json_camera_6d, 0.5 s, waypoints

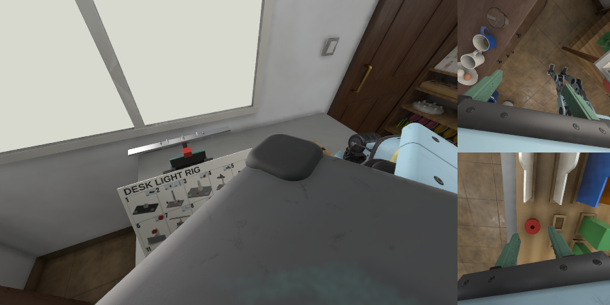R 481 117 721, 0 73 68, -62 -54 58, 52. L -559 321 -13, 0 73 68, 66 -51 55, 110. Base. Head -49 43. Camera 1440, 0 -73 -68
{"right": {"position": [0.481, 0.117, 0.721], "rotation": [-0.788, 0.423, -0.448, -0.616, -0.536, 0.577], "gripper": 0.052}, "left": {"position": [-0.559, 0.321, -0.013], "rotation": [-0.753, -0.450, 0.480, 0.658, -0.513, 0.551], "gripper": 0.110}, "base": [0.000, 0.000, 0.000], "head": [-0.850, 0.751]}

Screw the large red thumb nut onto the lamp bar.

{"right": {"position": [0.480, 0.138, 0.736], "rotation": [-0.633, 0.519, -0.574, -0.774, -0.435, 0.459], "gripper": 0.052}, "left": {"position": [-0.559, 0.321, -0.013], "rotation": [-0.753, -0.450, 0.480, 0.658, -0.513, 0.551], "gripper": 0.110}, "base": [0.000, 0.000, 0.000], "head": [-0.849, 0.751]}
